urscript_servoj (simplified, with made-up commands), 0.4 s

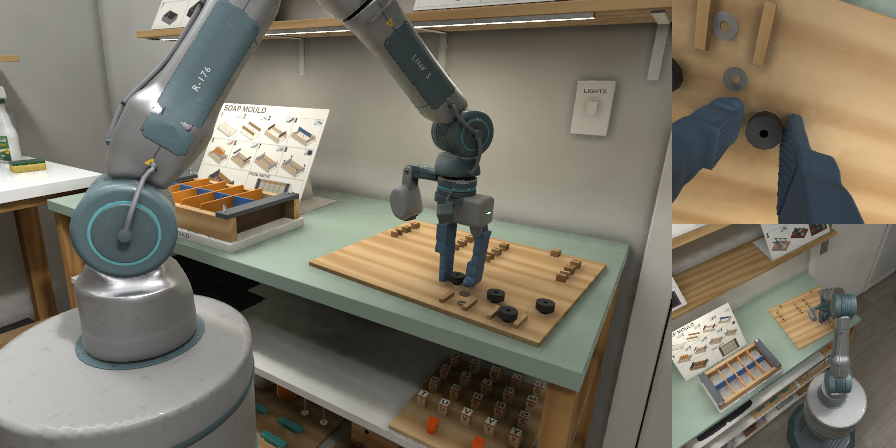R joints 50 27 109 0 44 -29, 357 -389 23, 0 0 -100, 37 93 0, 34. Torso joints 104. Base. Camera -437 -474 359, 89 34 -30, 35 -94 1
servoj([0.8743, 0.4656, 1.9104, 0.0053, 0.7617, -0.5031])
rq_move(160)
set_torso([0.104])
set_base([0.000, 0.000, 0.0000])

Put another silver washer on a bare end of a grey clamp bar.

servoj([0.8740, 0.4573, 1.9026, 0.0047, 0.7800, -0.5026])
rq_move(199)
